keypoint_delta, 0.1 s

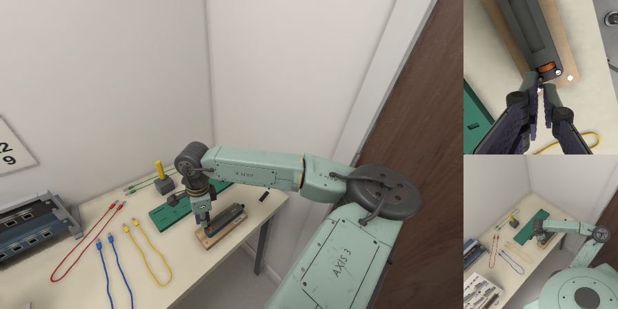R -92 488 332, 0 100 0, 32 0 -95, 5. Base. Camera 566, 0 57 82, 100 0 0

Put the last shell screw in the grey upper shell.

R500503500502500495498500505
